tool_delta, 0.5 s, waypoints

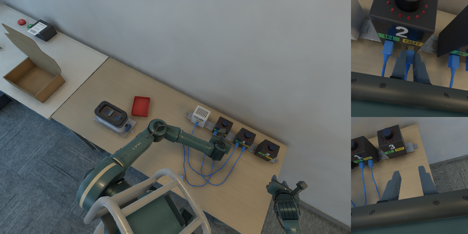R 511 892 138, 38 71 59, 84 0 -54, 36. L 309 1030 387, 33 72 60, 87 1 -49, 15. Base. Camera 1889, 4 89 45, 100 -5 0

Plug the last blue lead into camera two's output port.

R500500501 L513499511500501500486 B500500500
